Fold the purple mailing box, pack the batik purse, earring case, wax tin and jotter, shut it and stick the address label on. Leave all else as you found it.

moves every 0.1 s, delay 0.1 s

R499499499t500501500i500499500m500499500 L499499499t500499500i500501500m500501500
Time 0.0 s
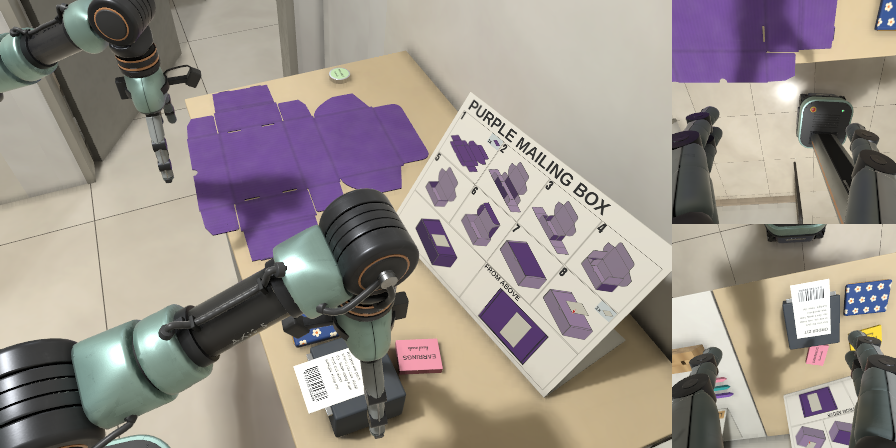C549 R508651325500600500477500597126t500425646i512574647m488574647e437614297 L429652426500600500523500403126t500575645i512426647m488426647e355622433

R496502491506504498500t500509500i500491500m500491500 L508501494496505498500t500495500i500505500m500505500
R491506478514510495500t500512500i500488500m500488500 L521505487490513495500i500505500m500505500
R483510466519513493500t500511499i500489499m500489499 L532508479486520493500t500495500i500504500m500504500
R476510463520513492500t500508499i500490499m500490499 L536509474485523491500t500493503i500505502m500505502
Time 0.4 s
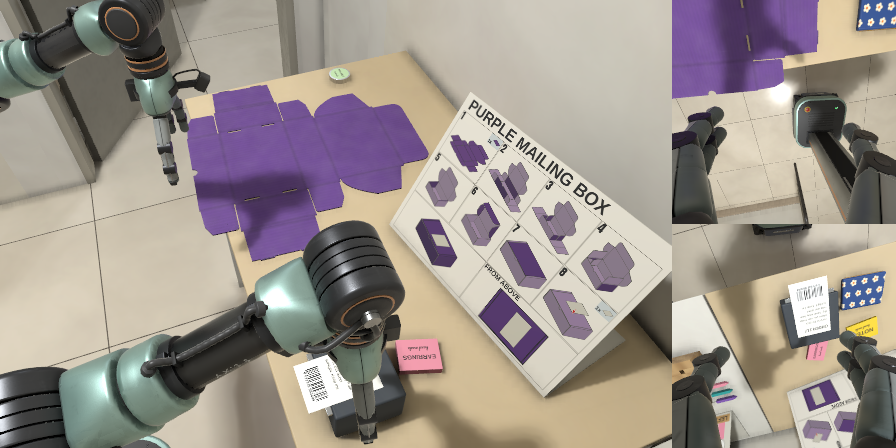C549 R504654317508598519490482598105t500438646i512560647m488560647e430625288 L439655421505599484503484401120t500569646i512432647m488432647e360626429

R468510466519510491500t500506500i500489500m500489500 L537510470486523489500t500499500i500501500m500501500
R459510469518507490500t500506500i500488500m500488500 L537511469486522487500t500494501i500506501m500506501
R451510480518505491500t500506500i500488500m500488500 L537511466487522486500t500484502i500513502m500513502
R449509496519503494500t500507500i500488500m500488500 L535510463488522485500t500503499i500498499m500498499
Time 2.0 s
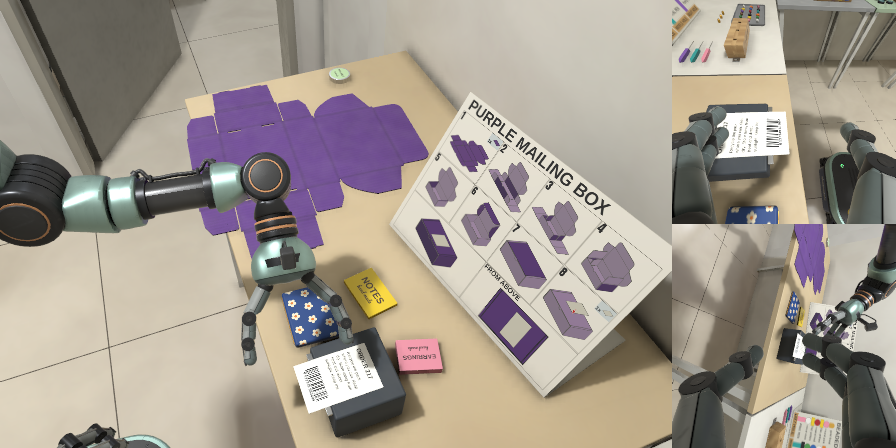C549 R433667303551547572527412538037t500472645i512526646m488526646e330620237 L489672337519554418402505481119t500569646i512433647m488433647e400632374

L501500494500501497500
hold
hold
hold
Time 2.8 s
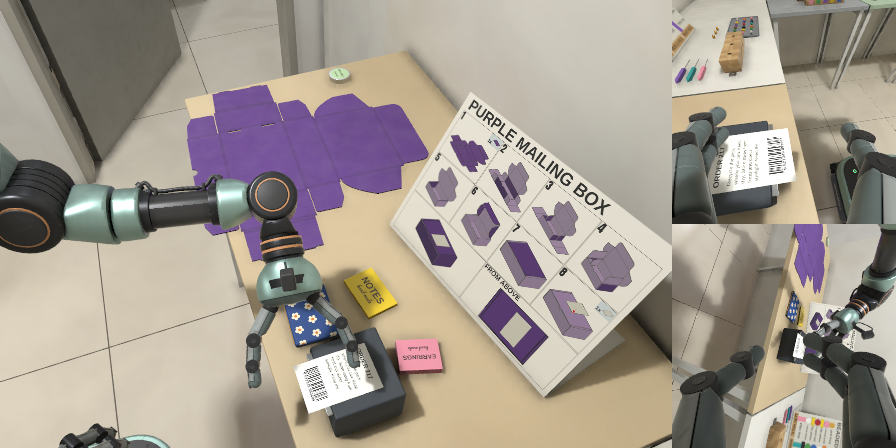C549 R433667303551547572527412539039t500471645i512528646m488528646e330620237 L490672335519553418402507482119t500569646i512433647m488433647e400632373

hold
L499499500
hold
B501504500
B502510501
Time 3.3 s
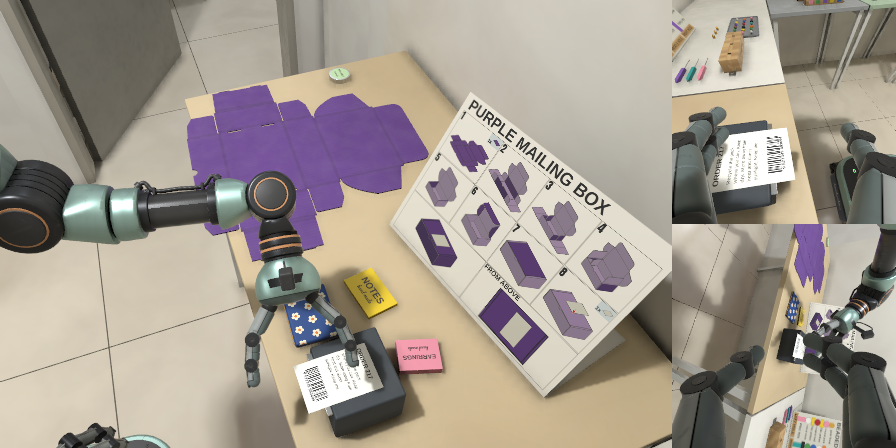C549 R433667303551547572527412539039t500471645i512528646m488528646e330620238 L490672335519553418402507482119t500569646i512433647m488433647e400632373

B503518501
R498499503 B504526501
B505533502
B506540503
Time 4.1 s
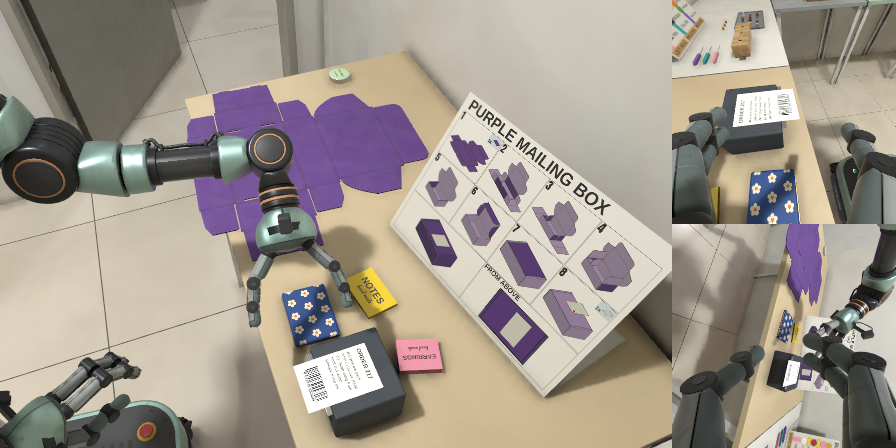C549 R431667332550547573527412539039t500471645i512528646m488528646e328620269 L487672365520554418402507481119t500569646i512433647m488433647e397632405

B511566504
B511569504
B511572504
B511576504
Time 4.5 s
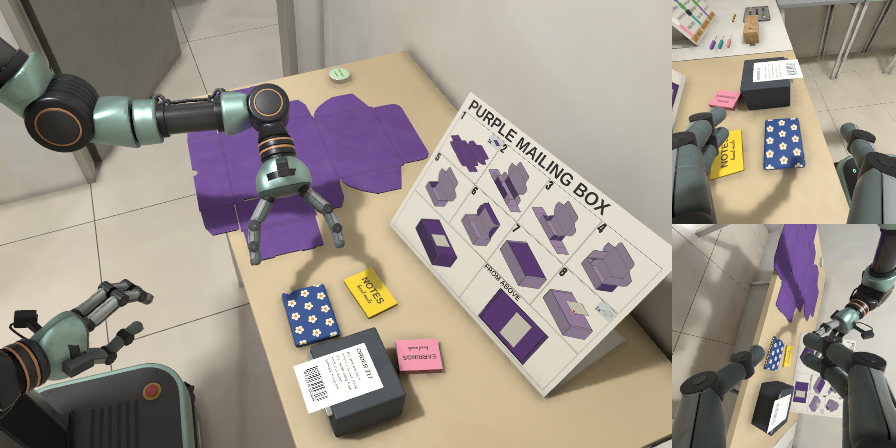C549 R429667361549547573526412539039t500471645i512528646m488528646e327620297 L485673394521554418402507480119t500569646i512433647m488433647e394632434

B512575505
B512574505
B512575505
B511572504
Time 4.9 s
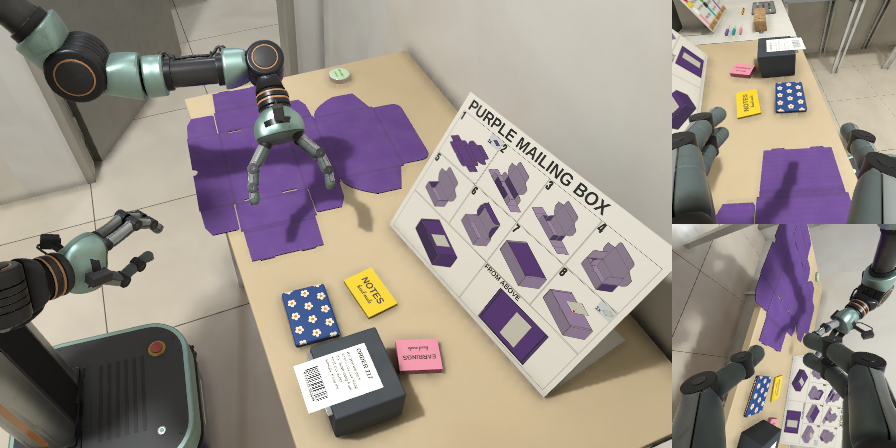C549 R425667394548547574526412540039t500471645i512528646m488528646e325620327 L481672428522553418403507478119t500569646i512433647m488433647e390632465

B511571504
B511569504
B510564504
B510561503
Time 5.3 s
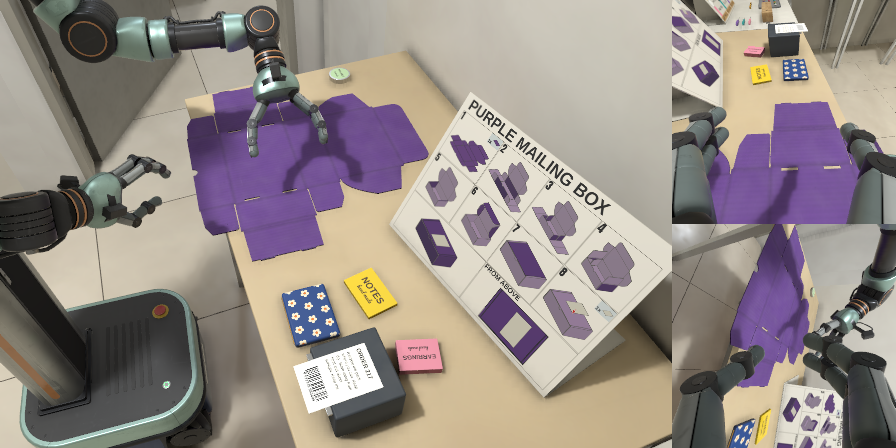C549 R422667427547547574525412540039t500471645i512528646m488528646e322619356 L477672462523553419403507477119t500569646i512433647m488433647e385632495

B508554503
B507548503
B507543503
B506536502
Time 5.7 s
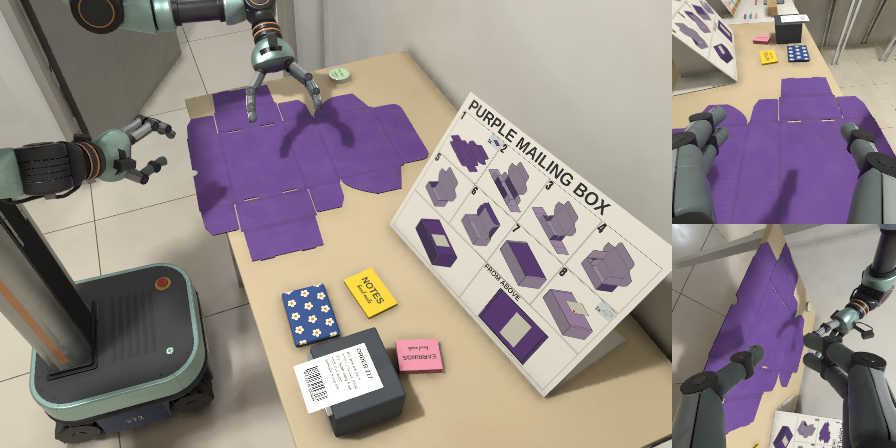C549 R419667447547547575525412540039t500471645i512528646m488528646e320619376 L474672482524553419403507476119t500569646i512433647m488433647e382632515

B505529501
B503521501
B502514501
hold
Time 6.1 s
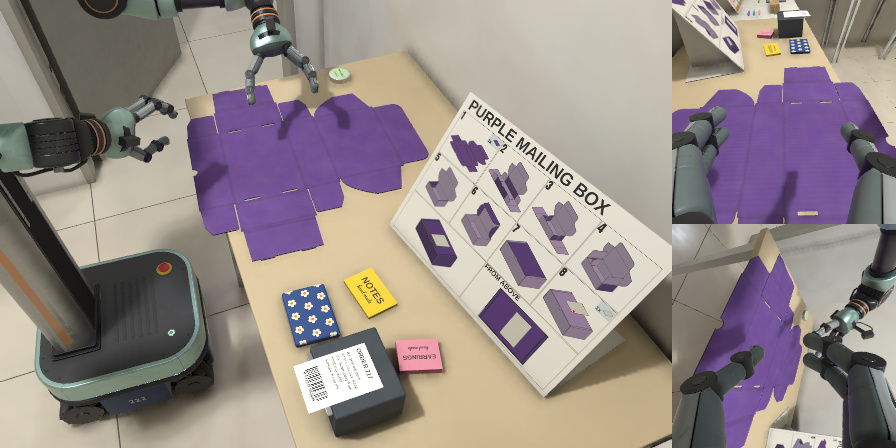C549 R418667459546547575525412540039t500471645i512528646m488528646e319619386 L472672494524553419403507476119t500569646i512433647m488433647e381632526

hold
hold
hold
hold
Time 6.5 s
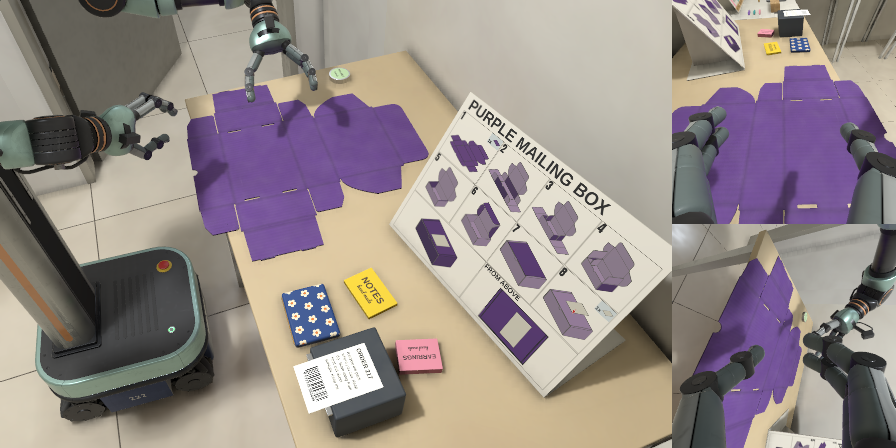C549 R418667458546547575525412540039t500471645i512528646m488528646e319619386 L472672493524553419403507476119t500569646i512433647m488433647e381632525

hold
hold
hold
hold
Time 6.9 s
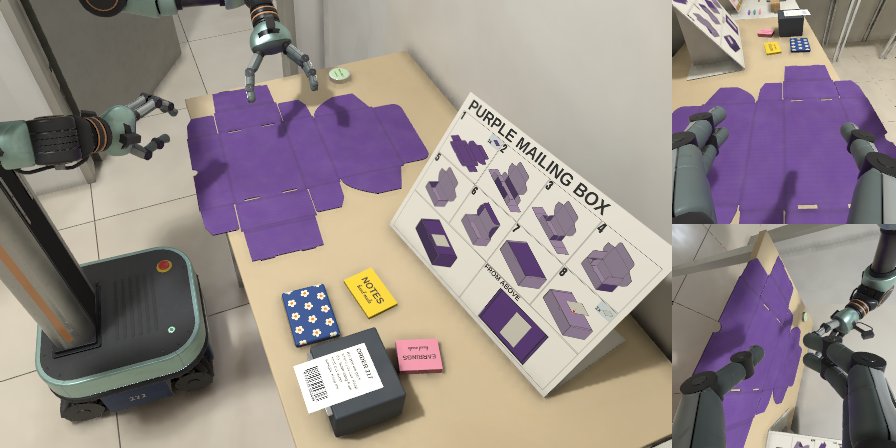C549 R418667458546547575525412540039t500471645i512528646m488528646e319619386 L472672494524553419403507476119t500569646i512433647m488433647e381632526

hold
R499504500e500505500 L499503500e500504500
R499511500e500512500 L499511500e500512500
R499520500e500520501 L499520500e500519500
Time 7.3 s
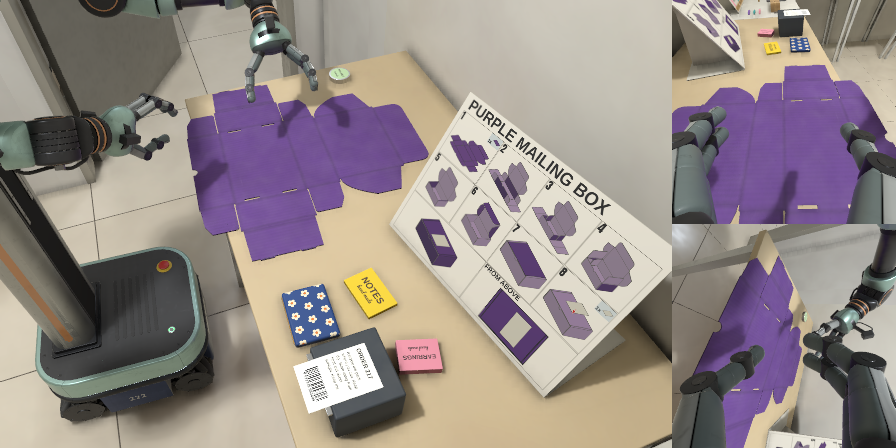C549 R418670458546547575525412540039t500471645i512528646m488528646e319622386 L472675494524553419403507476119t500569646i512433647m488433647e381634526

R499525500e501523501 L499525500e501522501
R499527500e501524502 L499526500e501522501
R499523500e500523501 L499523501e500522501
R499521500e500522500 L499520501e500522500
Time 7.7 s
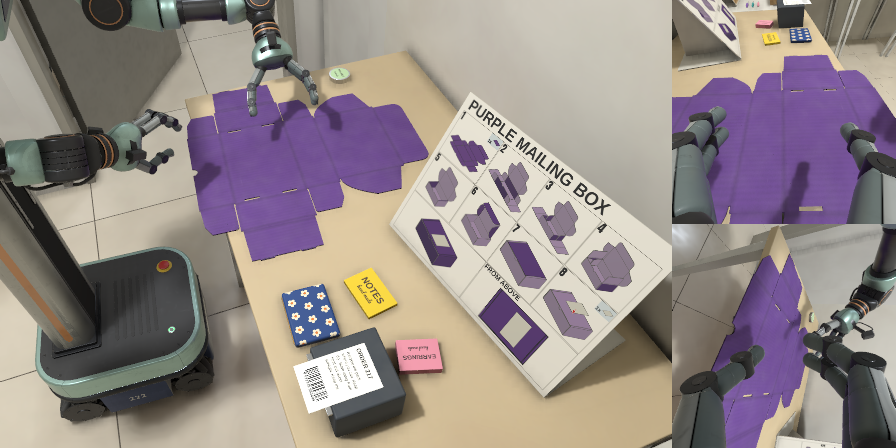C549 R418679458546547575525412540039t500471645i512528646m488528646e319631387 L472684494524553419403507476119t500569646i512433647m488433647e381643526

R499517500e500521499 L499517500e500522500
R499511500e500518498 L499511500e500519499
hold
hold
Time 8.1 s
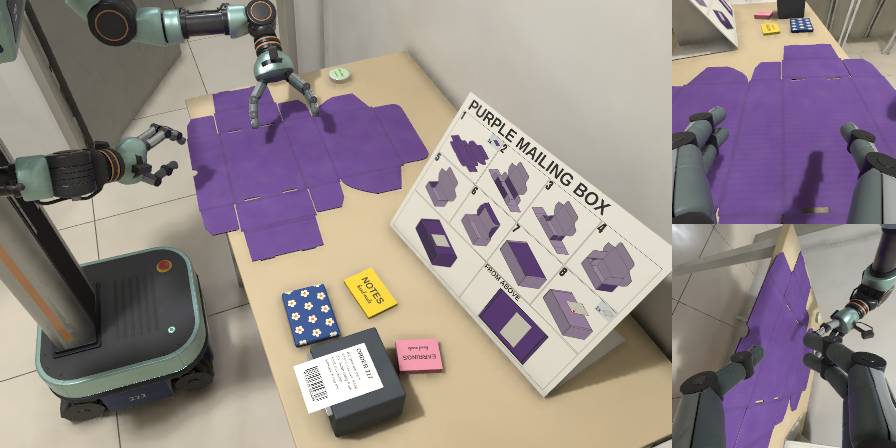C549 R418685458546547575525412540039t500471645i512528646m488528646e319638386 L473690494524553419403507476119t500569646i512433647m488433647e381651526

hold
L499500500
hold
R501512502 L501510501
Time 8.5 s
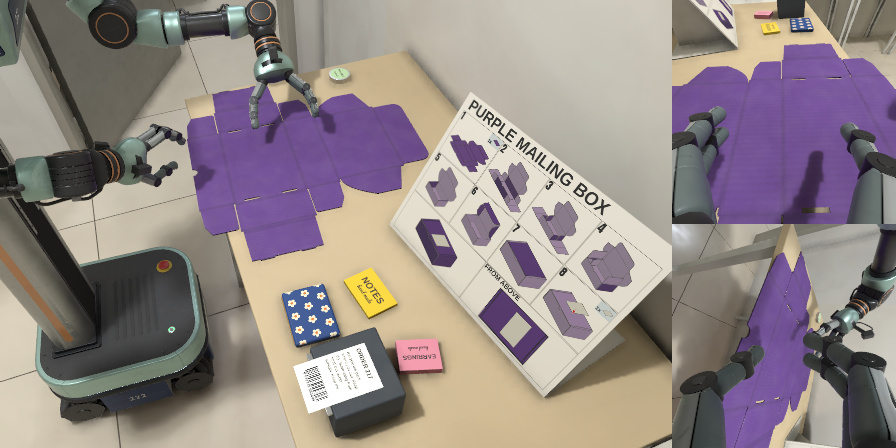C549 R418685458546547575525412540039t500471645i512528646m488528646e319638386 L472690494524553419403507476119t500569646i512433647m488433647e381650526

R503534504 L503529503
R504542505 L503537504
R504532503 L501529503
R502520501 L500517500500500499500
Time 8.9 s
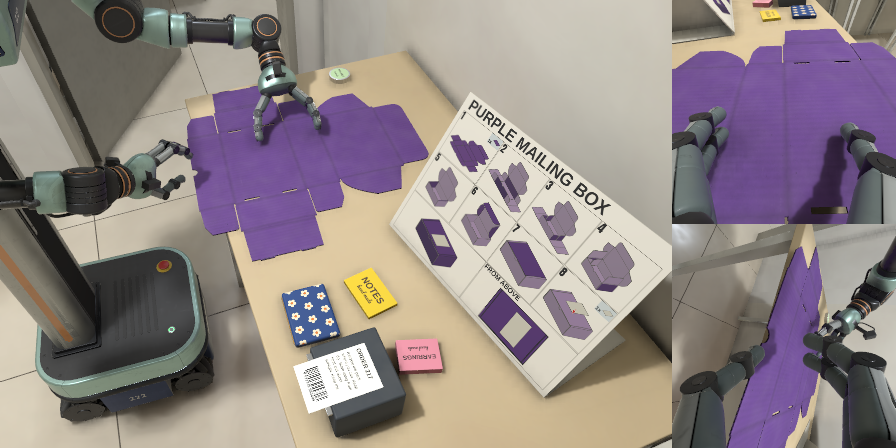C549 R420699460546547575525412540039t500471645i512528646m488528646e322643392 L474702495524553419403507476119t500569646i512433647m488433647e385648529

R501516500 L498513499
R500512500 L497513500
R501506500 L497513500t500498500
hold
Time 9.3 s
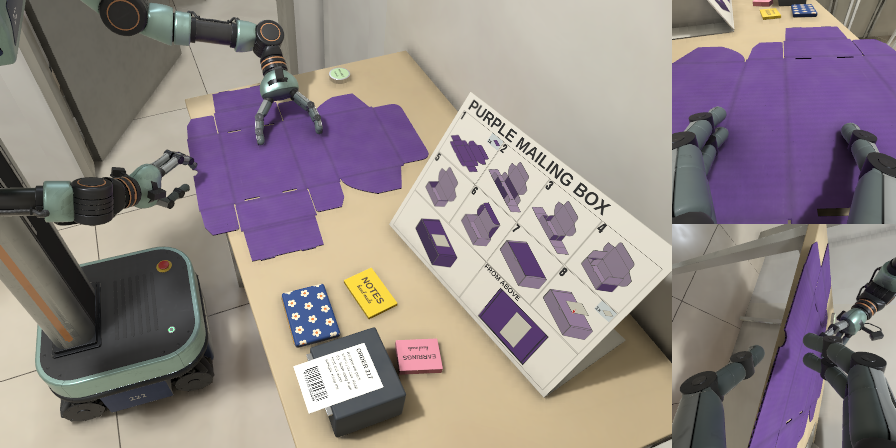C549 R420704460546547575524412540039t500471645i512528646m488528646e324644393 L474703495524552418403506476120t500570645i512433647m488433646e388645530

Lt500498501
Lt500497501
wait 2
R503500501 Lt500496502
hold
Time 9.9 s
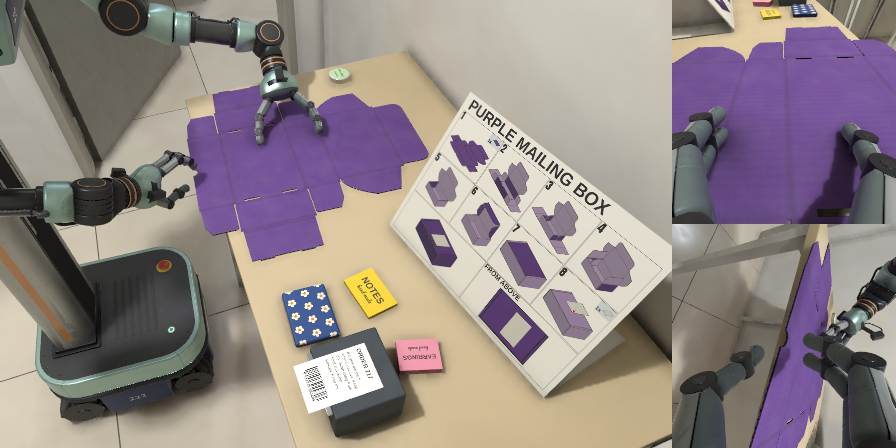C549 R420704460546547575524412540039t500471645i512528646m488528646e324645393 L474703495524552418403506476120t500570645i512433647m488432646e388645530

hold
Lt500496502
Lt500495502
R503501500
R513502504 Lt500495501
R523502507
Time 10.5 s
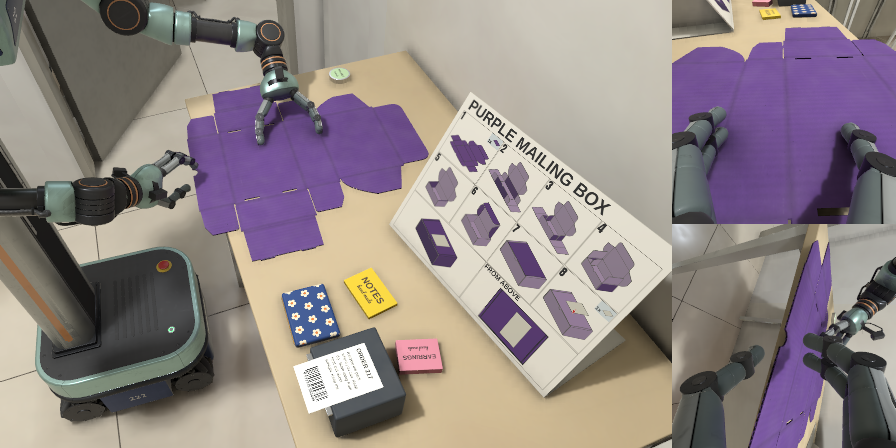C549 R421704460546547575525412540039t500471645i512528646m488528646e326646394 L474703495523552418403506477120t500570646i512433647m488432646e388645530

R521496506 Lt500495501m500501501
R513487503500499500500
R507482502499498501500
R508480503497496502500t500501500
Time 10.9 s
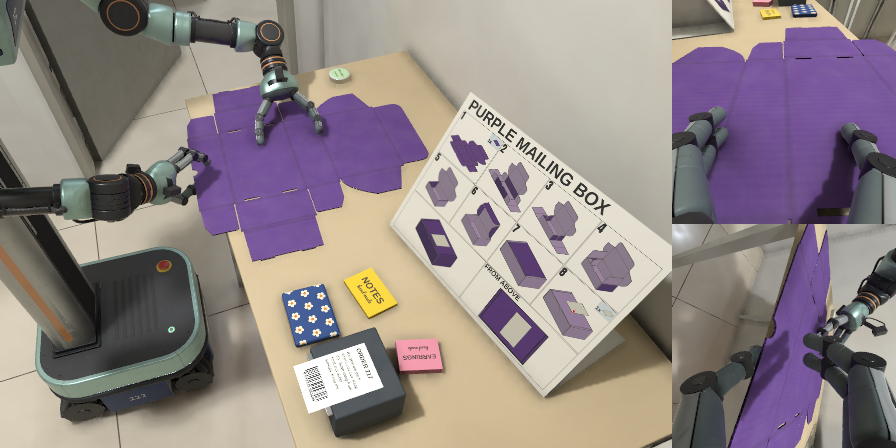C549 R427701462546547576524412540041t500470646i512528646m488528646e330649394 L474703495524552418403506476120t500569645i512433647m488432647e387646530

R511478505495493503500 Lt500494502
R514478506493491503500
R516481507492491503500t500505499 Lm500502500
R515486507492491503500t500506499
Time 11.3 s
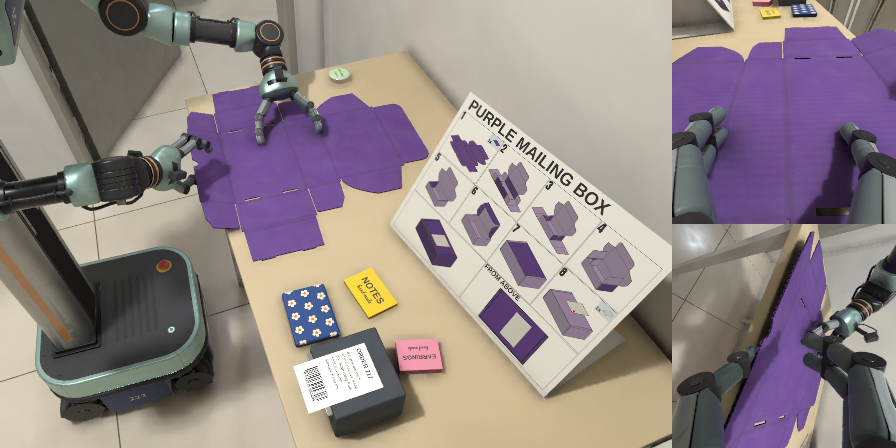C549 R431693464535556575524417551044t500467646i512528646m488528646e337652393 L474703495523552418403506476120t500569646i512433647m488431647e388645530

R515489507493491503500t500507499
R515491506493491502500t500508499 Lm500503501
R516491507493491502500t500508499
R517493508493491502500t500507499
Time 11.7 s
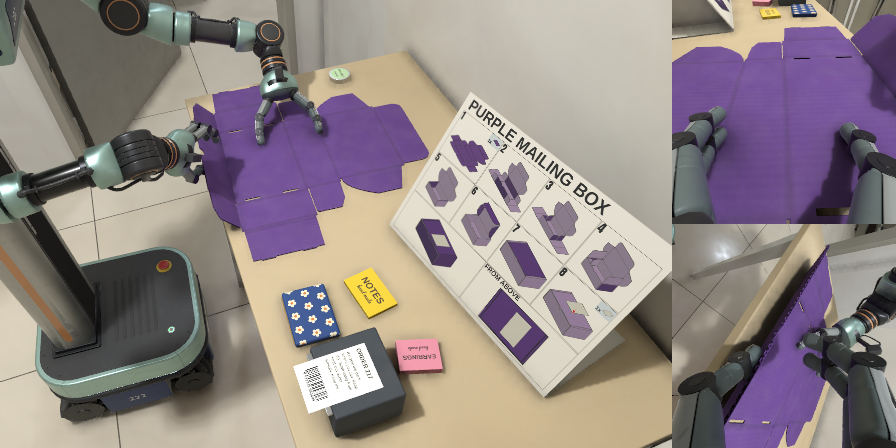C549 R434690465524564573521423561041t500470646i512528646m488528646e348658396 L474703495523552418403506476120t500569646i512433647m488431646e388645530

R518494509493491501500 Lt500494501m500504501
R518495509493492501500t500506499
R522497510496494501500
R526500510
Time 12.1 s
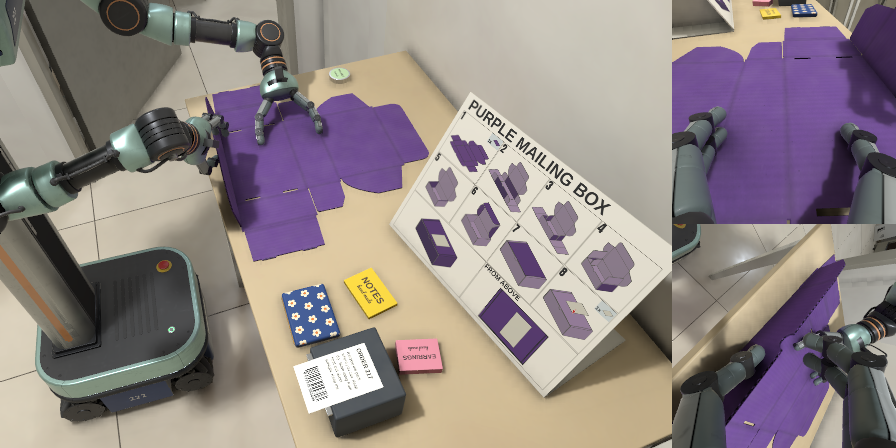C549 R440688468515572568515430570039t500471646i512528646m488528646e360662404 L474703495523552418403506476120t500569645i512433647m488431646e387646530

R527504509 Lm500505502
R524507508 Lt500494502
R518508507
R511505505
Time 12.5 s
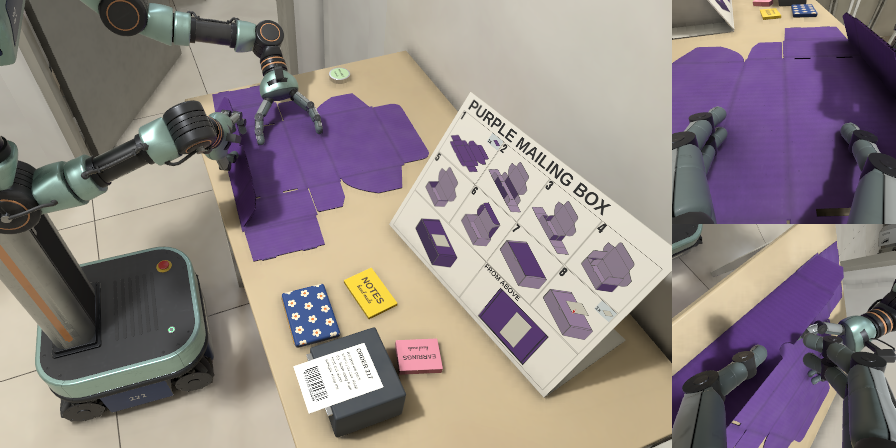C549 R449690471513572568515431571036t500475645i512528646m488528646e368663407 L474703495524552418403506476120t500569645i512433647m488432646e387646530

R500491501t500500501
R490476497t500498500 Lt500493503m500505502
R484467495t500497500
R483467495t500497500
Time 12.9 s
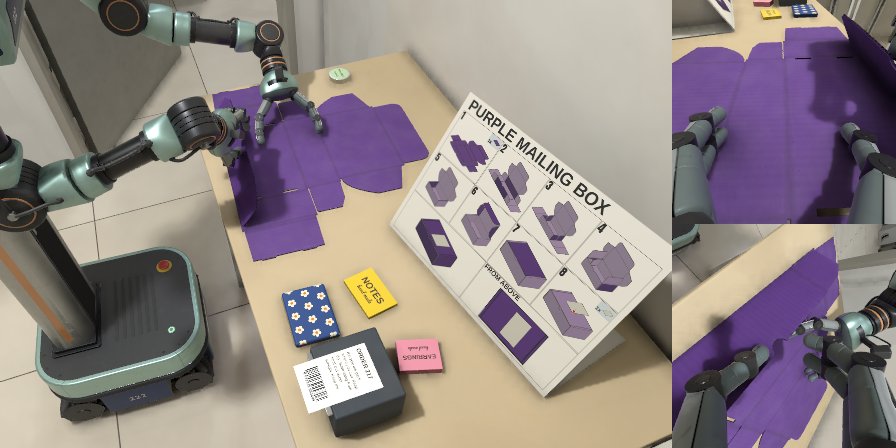C549 R448684470514572568514431571036t500475645i512528646m488528646e367663406 L474703495524552418403506476120t500570645i512433647m488432647e387646530

R490480497t500498501 Lt500492502m500505501
R496492499
Rt500499500
Rt500499500
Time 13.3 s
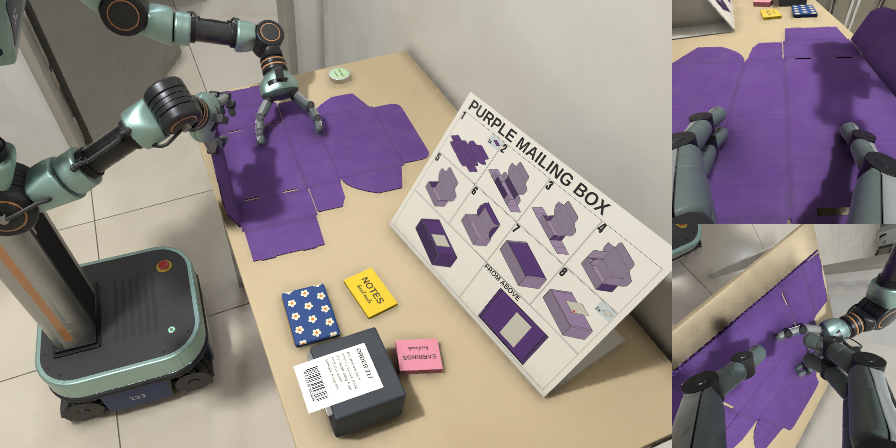C549 R444677469514572568514431571039t500472646i512528646m488528646e366663405 L474703495524552418403506476120t500569646i512433647m488432647e387646530

hold
hold
R507501487503497501500 Lt500491502
R513502475505493503500
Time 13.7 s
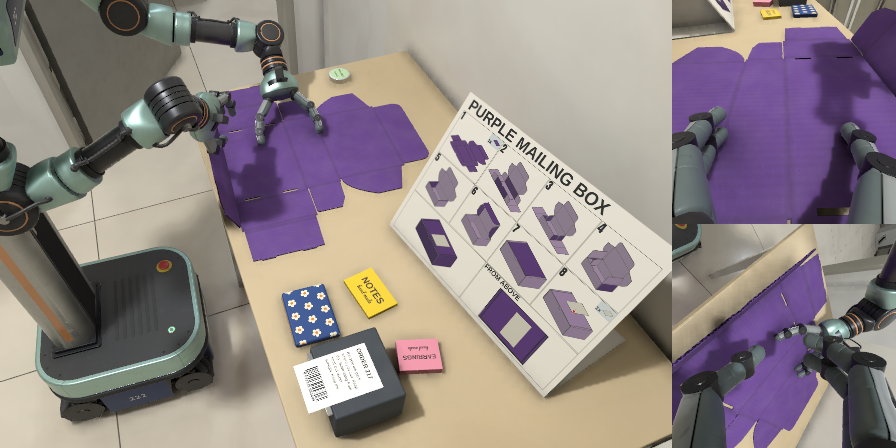C549 R444677468513571569513430570039t500471645i512528646m488528646e368662401 L474703495524551417403506476120t500569646i512433647m488432646e387646530

R518502465506492504500 Lm500506502
R520501460508490504500
R524502453510488505500 Lm500507502
R527502448511487506500
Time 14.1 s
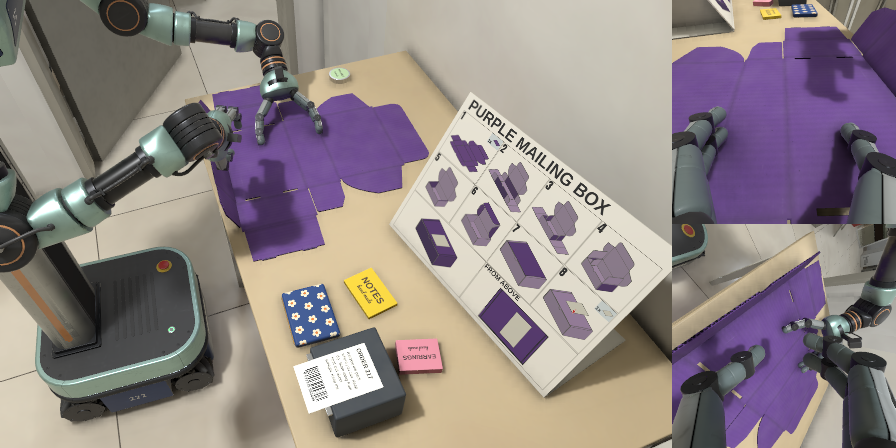C549 R451678452498564577508423564039t500471646i512528646m488528646e383651372 L474703495524552418403506476120t500569645i512433647m488432647e387646530

R528501447511488506500
R527501448511487505500 Lt500491502
R526502450511487505500
R514507462507495513500
